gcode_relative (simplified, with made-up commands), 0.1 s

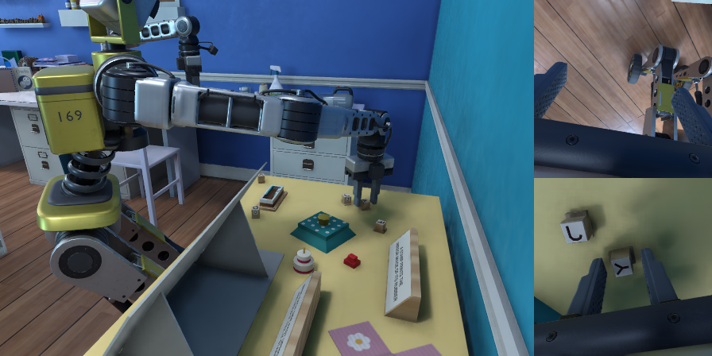R 587 -214 24, 0 0 -100, 100 -10 0, 37. L 264 338 240, 0 0 -100, 0 -100 0, 110. Base. Camera 33 -921 459, 34 86 -39, 93 -37 -1

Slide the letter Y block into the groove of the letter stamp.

T1 G91 G1 X0.0 Y0.0 Z0.0 A0.0 B0.0 C0.0 S0.0
